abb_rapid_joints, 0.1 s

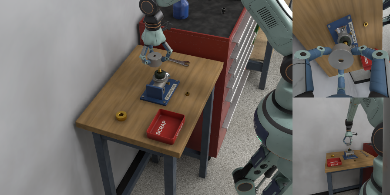R joints 30 28 91 4 56 -132, 459 -263 167, 0 0 -100, -18 98 0, 53, tips 0 -35 140, 30 17 137, -29 17 136. Torso joints 304. Base. Camera 538 982 1054, -2 -75 -66, -100 7 -5
MoveAbsJ [29.8,28.3,91.4,3.5,55.5,-132.2], vmax, fine, tool0;
g_MoveTo 53.0;
Set_thumb [0.0,-35.2,140.1];
Set_index [30.1,17.0,137.1];
Set_middle [-29.2,16.7,136.4];
Set_torso [303.8];
Set_base [0.0,0.0,0.0];

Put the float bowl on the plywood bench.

MoveAbsJ [28.5,33.8,81.5,3.2,59.8,-138.0], vmax, fine, tool0;
g_MoveTo 38.0;
Set_thumb [0.0,-26.2,137.1];
Set_index [19.1,11.0,133.1];
Set_middle [-19.2,10.7,133.4];
Set_base [0.1,0.0,0.0];
